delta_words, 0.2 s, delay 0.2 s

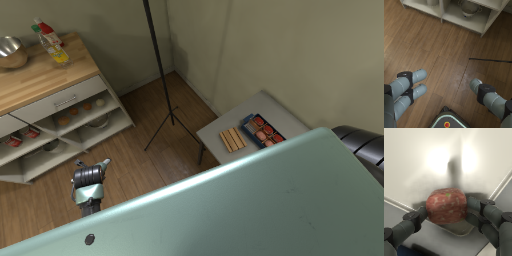R 613 831 205, 0 100 -1, -32 -1 -95, 51, tips 0 -36 145, 12 33 147, -12 31 146. L -429 708 149, -41 87 28, 57 0 82, 60, tips 0 39 145, 12 -37 147, -12 -38 147. Base. Camera 877, 0 89 46, 100 0 0

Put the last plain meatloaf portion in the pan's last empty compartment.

R left 5 up 32 away 12 ccw 1 close 14t500504499i500496499m500498500 L right 0t500500500i500500500m500500500 B500500500
